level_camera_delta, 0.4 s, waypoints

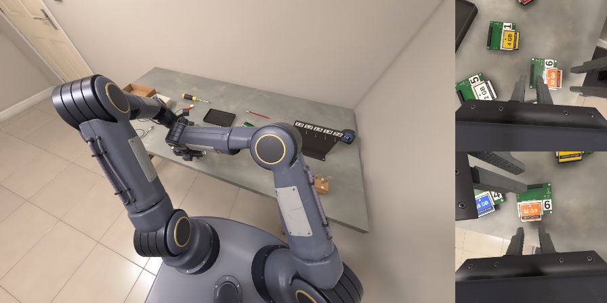R -155 580 399, 1 95 30, 100 0 -5, 26. L -164 571 490, 54 84 -2, -4 0 -100, 18. Camera 621, 0 81 59, 100 0 0

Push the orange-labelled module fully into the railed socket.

R500439486513500499534 L482439508500500500532
